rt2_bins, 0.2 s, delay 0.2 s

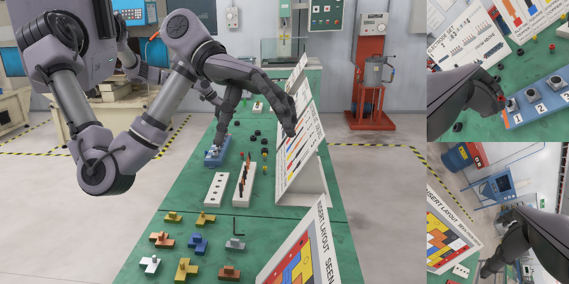R 483 -506 468, 2 -58 -82, 96 -23 19, 96, tips 15 -12 123, 26 105 124, 5 106 125, -16 106 122, -40 102 103. L 422 611 104, 0 -1 -100, -100 9 0, 6, tips 14 -33 124, 21 -57 126, 5 -51 123, -12 -43 56, -28 -40 51. Base. Camera 444 -1020 666, -5 93 -38, 100 3 -6

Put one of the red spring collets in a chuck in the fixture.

0 128 128 128 128 128 128 0 128 128 128 128 128 128 128 128 128 128 128 128 128 128 128 128 128 128 128 128 128 255 128 128 128 128 128 128 128 128 128 128 128 128 128 128 128 128 128 128
